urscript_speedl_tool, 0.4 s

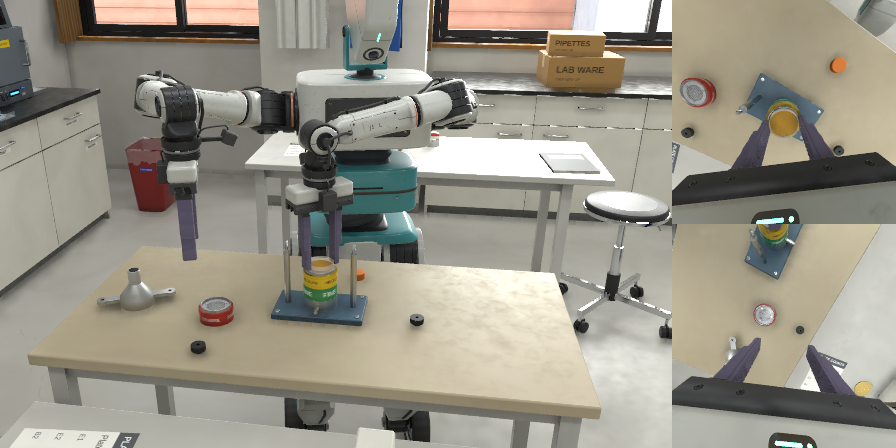R -271 490 1106, 0 100 0, 17 0 -99, 85. L -32 575 1210, 0 100 0, 87 0 49, 53. Base. Camera 693, 0 38 93, 100 0 0

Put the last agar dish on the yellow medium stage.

speedl(in_tool([0.000, 0.000, 0.000, 0.00, 0.00, 0.00]), a=5) # right
rq_move(85) # right
speedl(in_tool([0.001, 0.002, 0.005, 0.00, 0.00, 0.00]), a=5) # left
rq_move(118) # left
set_base([0.000, 0.000, 0.000])
